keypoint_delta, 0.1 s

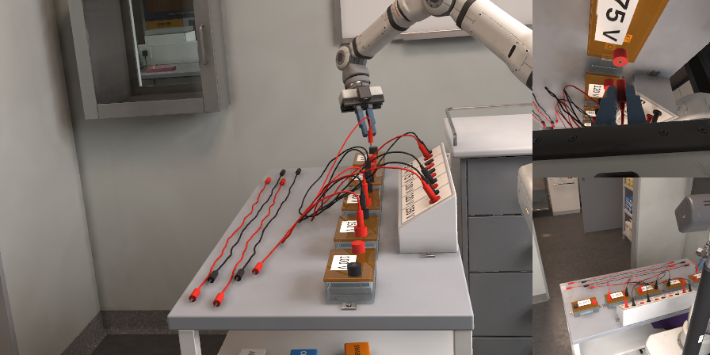R 240 387 1927, 10 81 -57, 98 1 18, 12. Camera 516, -2 25 97, 100 9 0

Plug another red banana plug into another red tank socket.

R501511500511500501489500496
